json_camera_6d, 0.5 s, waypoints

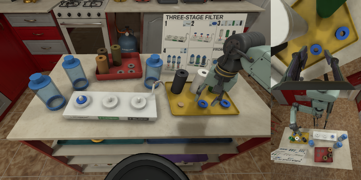R 301 39 533, 0 67 74, 84 41 -36, 54. Base. Head 13 48. Camera 472, 0 -67 -74
{"arm": {"position": [0.301, 0.039, 0.533], "rotation": [0.547, -0.623, 0.559, 0.837, 0.408, -0.365], "gripper": 0.054}, "base": [0.000, 0.000, 0.000], "head": [0.221, 0.838]}

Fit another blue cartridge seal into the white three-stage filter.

{"arm": {"position": [0.300, 0.050, 0.546], "rotation": [0.547, -0.624, 0.558, 0.837, 0.408, -0.364], "gripper": 0.054}, "base": [0.000, 0.000, 0.000], "head": [0.218, 0.836]}
